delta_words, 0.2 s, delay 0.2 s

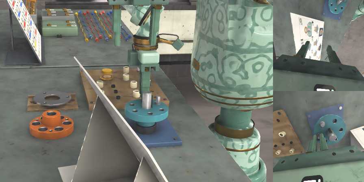R 37 427 1100, 1 100 0, 21 0 -98, 11. L 5 212 826, -1 100 9, 98 -1 19, 59. Base. Camera 515, 1 36 93, 100 -4 0

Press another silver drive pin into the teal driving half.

R down 11 tipaway 0 close 11 L right 0
